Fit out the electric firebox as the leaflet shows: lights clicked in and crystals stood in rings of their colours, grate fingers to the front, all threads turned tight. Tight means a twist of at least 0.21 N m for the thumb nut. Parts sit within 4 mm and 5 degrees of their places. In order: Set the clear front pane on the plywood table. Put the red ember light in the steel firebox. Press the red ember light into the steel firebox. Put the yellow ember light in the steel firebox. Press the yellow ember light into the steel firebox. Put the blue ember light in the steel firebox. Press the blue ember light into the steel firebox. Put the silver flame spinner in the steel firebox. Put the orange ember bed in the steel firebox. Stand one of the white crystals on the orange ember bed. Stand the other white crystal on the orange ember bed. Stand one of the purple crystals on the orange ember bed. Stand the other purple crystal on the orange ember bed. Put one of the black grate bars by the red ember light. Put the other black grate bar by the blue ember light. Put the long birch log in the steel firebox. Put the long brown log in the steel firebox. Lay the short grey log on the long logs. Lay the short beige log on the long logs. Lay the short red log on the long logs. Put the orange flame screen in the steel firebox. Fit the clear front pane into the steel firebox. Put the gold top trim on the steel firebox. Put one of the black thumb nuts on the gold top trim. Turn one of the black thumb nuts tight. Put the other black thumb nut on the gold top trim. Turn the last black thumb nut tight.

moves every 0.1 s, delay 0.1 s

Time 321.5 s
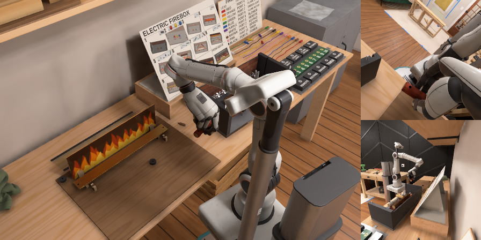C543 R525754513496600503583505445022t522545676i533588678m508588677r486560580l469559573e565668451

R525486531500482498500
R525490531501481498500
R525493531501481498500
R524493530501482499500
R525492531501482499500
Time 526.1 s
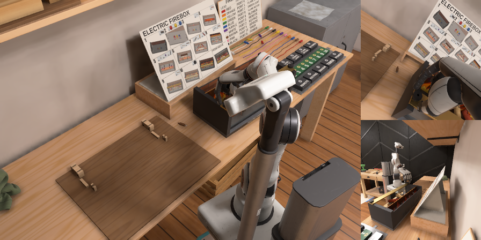C543 R551752546496600499434498575008t502546677i540587679m509564599r486558589l469557580e569670425

Rt506510499i495491498
Rt508509499i495491498
Rt507504500i496495499
Rt508503500i496495498
Rt509502500i495496498
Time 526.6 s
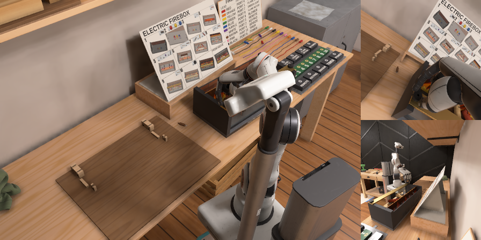C543 R551752546496600499434498575000t504553676i538582678m509564599r486558589l469557580e569670425

Rt510502499i493496498
Rt512502499i492496498
Rt513503498i492496497
Rt513505498i493494498
Rt511507498i494493498
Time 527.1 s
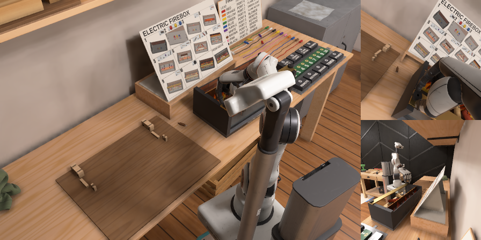C543 R551752546496600499434498575009t513546677i528588678m509564599r486558589l469557580e569670425

Rt509509498
Rt504498500i497503500
Rt502496500i499505500
Rt500496500i501505500
Rt493499500i507502500
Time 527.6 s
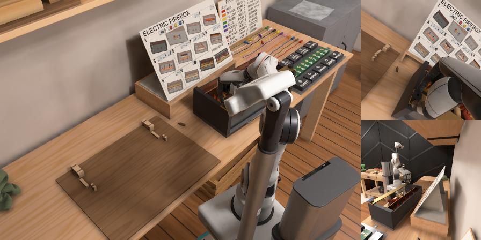C543 R551752546496600499434498575015t520541677i522592679m509564599r486558589l469557580e569670425

Rt486503500i514497500
Rt482508500i516493500
Rt487510499i512491499
Rt496510499i504492499
Rt504510499i498491498
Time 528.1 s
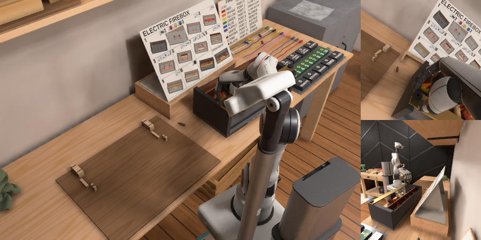C543 R551752546496600499434498575005t501549677i541586678m509564599r486558589l469557580e569670425

Rt508509499i495491498
Rt508505500i495493499
Ri495494499
Rt509503500i495495498
Rt510503499i494495497
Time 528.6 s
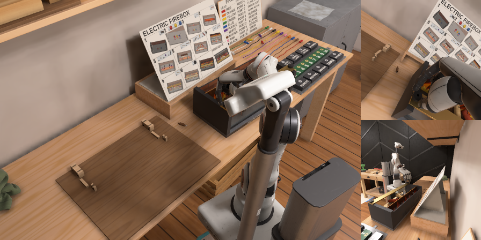C543 R551752546496600499434498575000t504552677i537584679m509564599r486558589l469557580e569670425

Rt512503498i493496497
Rt513504498i492495497
Rt513505498i492494498
Rt512506498i493493498
Rt510508498i495492498
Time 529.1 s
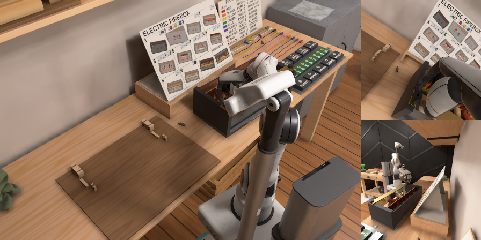C543 R551752546496600499434498575010t515546677i526589678m509564599r486558589l469557580e569670425

Rt504499500i496501500
Rt502496500i499504500
Rt500495500i500505500
Rt496497500i505503500
Rt488501500i511499500
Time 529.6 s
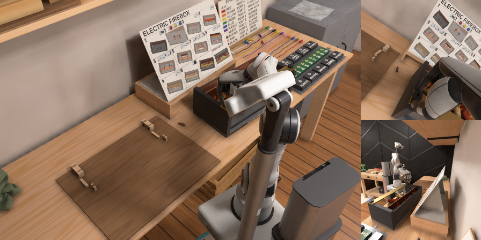C543 R551752546496600499434498575017t521541677i522593678m509564599r486558589l469557580e569670425

Rt482506500i516494500
Rt484509500i515491500
Rt492510499i508492499
Rt502510499i500491499
Rt507510499i495491498
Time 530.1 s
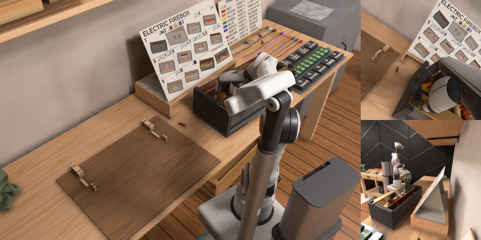C543 R551752546496600499434498575003t501550677i541584678m509564599r486558589l469557580e569670425

Rt509506500i495493499
Ri496495498
Rt507503500i495496498
Rt508502499i494496498
Rt510502499i493496498
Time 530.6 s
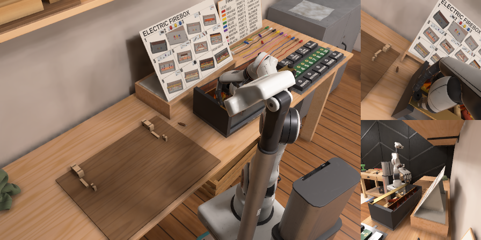C543 R551752546496600499434498575001t506552677i536584678m509564599r486558589l469557580e569670425

Rt512503499i493496498
Rt512504498i492495497
Rt512506498i492494498
Rt511507498i494493498
Rt506499500i496501500
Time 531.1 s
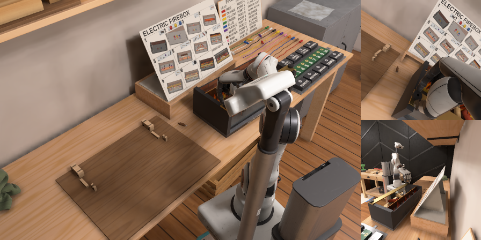C543 R551752546496600499434498575010t516545677i524589678m509564599r486558589l469557580e569670425

Rt503498500i498503500
Rt502496499i499505500
Rt499497500i502504500
Rt492499500i509502500
Rt484504500i515496500
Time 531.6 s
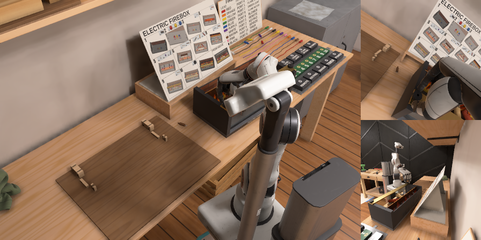C543 R551752546496600499434498575017t520540677i523594678m509564599r486558589l469557580e569670425

Rt482509500i516492500
Rt488510499i510491499
Rt498510499i503491499
Rt506510499i497491498
Rt508509499i495491498
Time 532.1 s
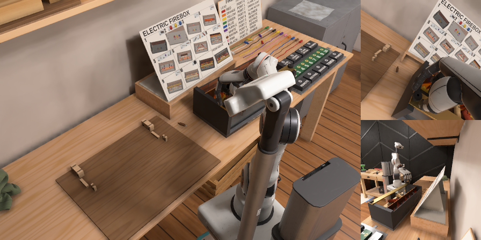C543 R551752546496600499434498575001t502552676i540583678m509564599r486558589l469557580e569670425

Rt507505500i495494499
Rt507504500
Rt509503500i495495498
Rt511502499i494496497
Rt512503498i492496497
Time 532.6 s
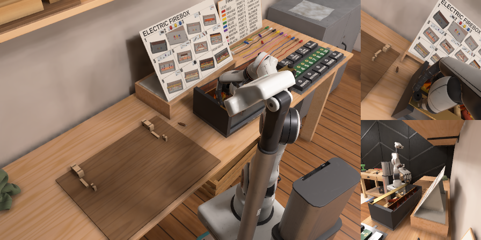C543 R551752546496600499434498575002t505551677i536584679m509564599r486558589l469557580e569670425

Rt513504498i491495497
Rt513505498i492494498
Rt512507498i494493498
Rt510508498i496492498
Rt504498500i497501500
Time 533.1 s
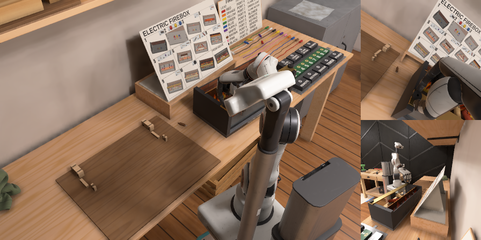C543 R551752546496600499434498575011t518545677i524589678m509564599r486558589l469557580e569670425

Rt502495500i499504500
Rt500495500i500505500
Rt494498500i506503500
Rt487503500i513498500
Rt482508500i517493500
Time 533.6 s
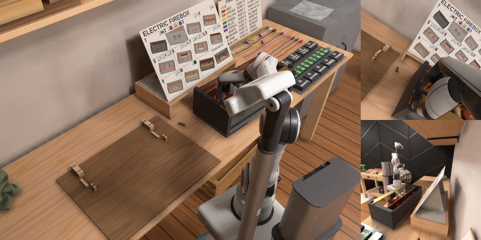C543 R551752546496600499434498575018t517540677i525594678m509564599r486558589l469557580e569670425

Rt485509500i514491500
Rt494509499i506491499
Rt503510499i498491498
Rt508510499i494490498
Rt508505500i495494499
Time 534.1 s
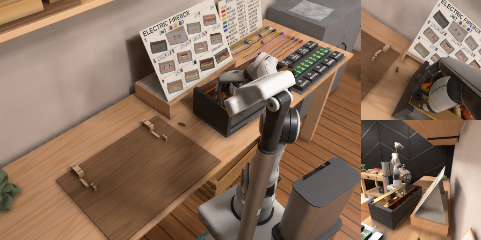C543 R551752546496600499434498575000t503553676i540582678m509564599r486558589l469557580e569670425

Rt507503500i496495499
Rt508503500i495496498
Rt509503499i494496498
Rt511503499i493496498
Rt511503498i492496497
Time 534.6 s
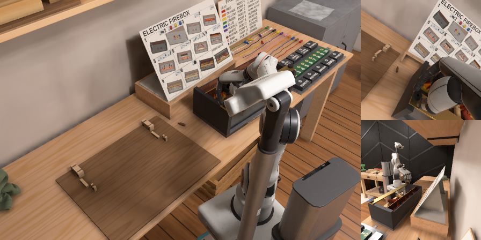C543 R551752546496600499434498575003t508550677i534585679m509564599r486558589l469557580e569670425

Rt512504498i492495497
Rt512506498i493494498
Ri495493498
Rt505499500i496501500
Rt503497500i498504500
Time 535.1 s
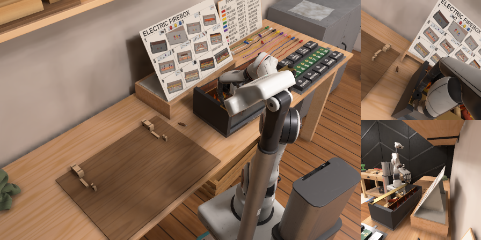C543 R551752546496600499434498575011t519544677i523589678m509564599r486558589l469557580e569670425

Rt502496499i500505500
Rt497497500i503504500
Rt489500500i510501500
Rt483505500i515495500
Rt483509500i516491500
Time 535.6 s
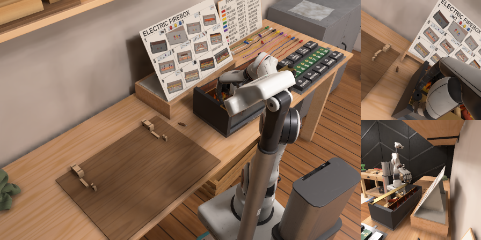C543 R551752546496600499434498575017t514541677i529593678m509564599r486558589l469557580e569670425

Rt490510500i509491500
Rt499510499i501491499
Rt506510499i495491498
Rt508509499i495491498
Rt508504500i496494498
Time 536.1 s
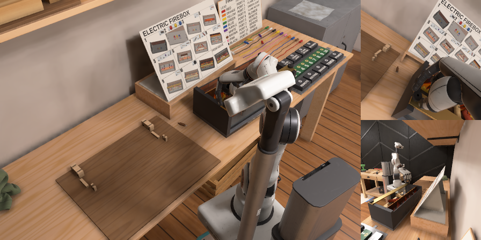C543 R551752546496600499434498575000t503554676i539582678m509564599r486558589l469557580e569670425

Rt508503500i496495498
Rt509502499i494496498
Rt511502499i493496498
Rt512503499i492496498
Rt513504498i492495497
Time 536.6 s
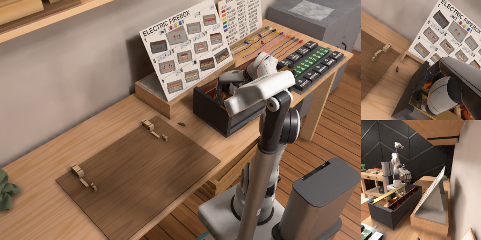C543 R551752546496600499434498575005t508549676i533586679m509564599r486558589l469557580e569670425

Rt513506498i493494497
R500500499t512507498i494493498
hold
Rt505498500i498502500
Rt502495500i499505500
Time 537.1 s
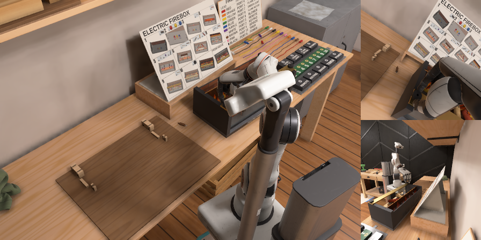C543 R551752546496600499434498575011t519545677i522590679m509564599r486558589l469557580e569670425

Rt500495500i501505500
Rt493498500i507502500
Rt486503500i514497500
Rt483508500i517492500
Rt487510500i512491500
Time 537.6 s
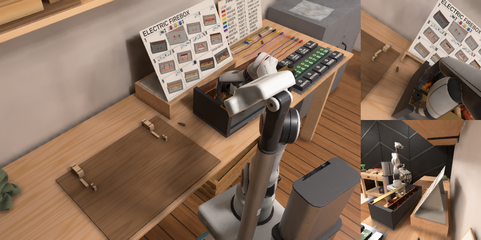C543 R551752546496600499434498575015t510542677i533592679m509564599r486558589l469557580e569670425

Rt496510499i504491499
Rt504510499i497491498
Rt508510499i495491498
Rt507505500i495493498
Rt507504500i495494498
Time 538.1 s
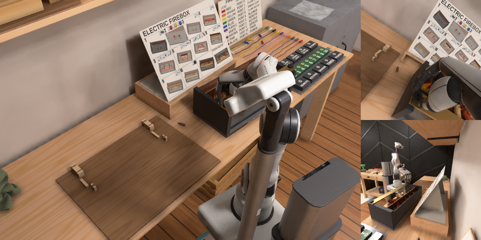C543 R551752546496600499434498575000t504553677i539583678m509564599r486558589l469557580e569670425

Rt509503499i495495498
Rt510503499i494495498
Rt511503498i493495497
Rt512504498i492495497
Rt512505498i492494497
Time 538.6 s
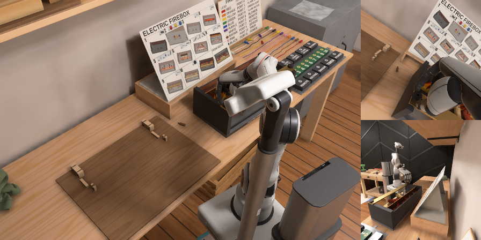C543 R551752546496600499434498575006t510548677i532587678m509564599r486558589l469557580e569670425

Rt511506498i493493498
Rt509507498i495493498
Rt504499500i496501500
Rt502496500i498504500
Rt501495500i500505500
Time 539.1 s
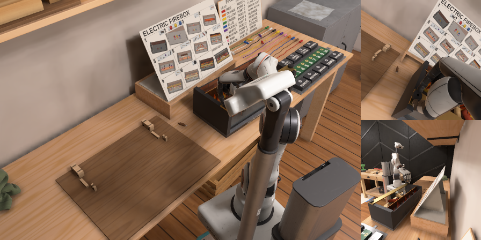C543 R551752546496600499434498575012t520544677i522590678m509564599r486558589l469557580e569670425

Rt496497500i505504500
Rt488501500i512500500
Rt482507500i516494500
Rt484510500i515491500
Rt492510500i507491500
